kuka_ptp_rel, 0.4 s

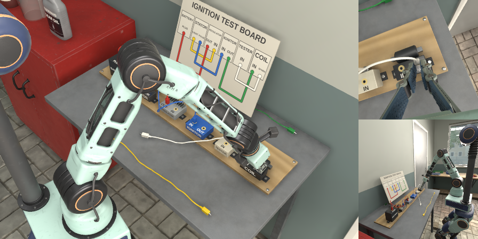R joints 1 27 -19 116 55 22 -72, 563 -108 71, 44 5 -90, 13 -99 0, 12. Torso joints 342. Base. Camera -77 -603 1123, 38 56 -74, 83 -55 0

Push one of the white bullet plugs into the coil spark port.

PTP_REL {A1 0.03, A2 0.09, A3 0.06, A4 -0.08, A5 0.02, A6 -0.01, A7 0.01}
GRIP(23.8)
